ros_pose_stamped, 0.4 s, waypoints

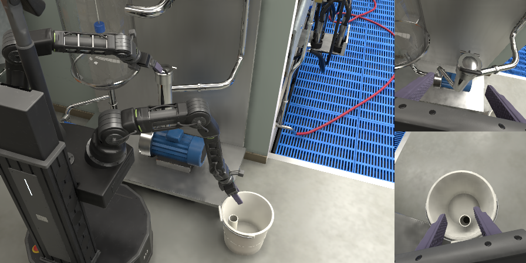R 307 -646 387, 20 -37 -91, -88 -48 0, 58. L 385 -192 963, 65 -2 -76, -3 -100 0, 110. Camera -880 -840 1947, 68 23 -69, 32 -95 1
right_pose: {position: {x: 0.3067, y: -0.6465, z: 0.3873}, orientation: {x: 0.840, y: -0.497, z: 0.187, w: 0.111}}
right_gripper: {position: 0.0579}
left_pose: {position: {x: 0.3848, y: -0.1915, z: 0.9635}, orientation: {x: 0.939, y: -0.012, z: 0.344, w: 0.006}}
left_gripper: {position: 0.1098}

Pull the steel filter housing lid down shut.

right_pose: {position: {x: 0.3069, y: -0.6466, z: 0.3871}, orientation: {x: 0.840, y: -0.497, z: 0.187, w: 0.112}}
left_pose: {position: {x: 0.3780, y: -0.1888, z: 0.9659}, orientation: {x: 0.940, y: -0.011, z: 0.342, w: 0.004}}
